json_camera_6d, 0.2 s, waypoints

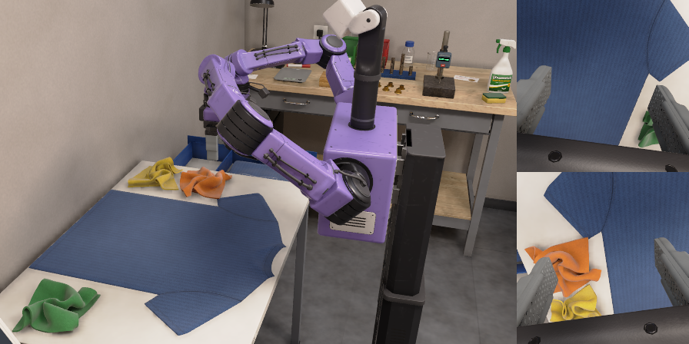R -63 -142 1787, -1 89 46, -22 45 -87, 94. L -109 -66 1496, -2 89 46, -22 44 -87, 94. Base. Camera 1159, 2 -89 -46
{"right": {"position": [-0.063, -0.142, 1.787], "rotation": [0.975, 0.115, -0.190, -0.221, 0.447, -0.867], "gripper": 0.094}, "left": {"position": [-0.109, -0.066, 1.496], "rotation": [0.976, 0.114, -0.185, -0.216, 0.445, -0.869], "gripper": 0.094}, "base": [0.000, 0.000, 0.000]}

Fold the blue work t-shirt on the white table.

{"right": {"position": [-0.064, -0.116, 1.800], "rotation": [0.975, 0.115, -0.190, -0.221, 0.447, -0.867], "gripper": 0.094}, "left": {"position": [-0.109, -0.040, 1.509], "rotation": [0.976, 0.113, -0.184, -0.216, 0.445, -0.869], "gripper": 0.094}, "base": [0.000, 0.000, 0.000]}
